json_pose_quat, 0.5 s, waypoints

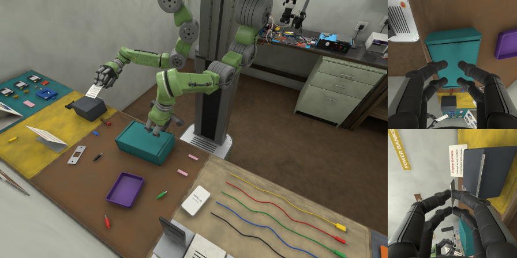R 457 -417 141, 97 15 -17, -18 3 -98, 0, tips 19 -7 146, 18 4 146, -18 5 145, -18 -6 146. L 564 38 150, 3 -31 -95, 100 -1 4, 18, tips 18 17 147, 18 -17 147, -18 -17 146, -18 17 147. Base. Camera 936 410 712, -59 -32 -74, -50 87 2
{"right": {"position": [0.457, -0.417, 0.141], "rotation": [0.498, -0.568, 0.515, -0.406], "gripper": 0.000, "thumb": [0.019, -0.007, 0.146], "index": [0.018, 0.004, 0.146], "middle": [-0.018, 0.005, 0.145], "ring": [-0.018, -0.006, 0.146]}, "left": {"position": [0.564, 0.038, 0.150], "rotation": [0.125, 0.705, 0.691, -0.099], "gripper": 0.018, "thumb": [0.018, 0.017, 0.147], "index": [0.018, -0.017, 0.147], "middle": [-0.018, -0.017, 0.146], "ring": [-0.018, 0.017, 0.147]}, "base": [0.000, 0.000, 0.000]}

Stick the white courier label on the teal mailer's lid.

{"right": {"position": [0.518, -0.302, 0.181], "rotation": [0.630, -0.662, 0.309, -0.264], "thumb": [0.019, 0.004, 0.140], "index": [0.018, -0.014, 0.136], "middle": [-0.018, -0.011, 0.137], "ring": [-0.018, 0.013, 0.136]}, "left": {"position": [0.564, 0.037, 0.150], "ring": [-0.018, 0.017, 0.146]}, "base": [0.001, 0.001, 0.000]}
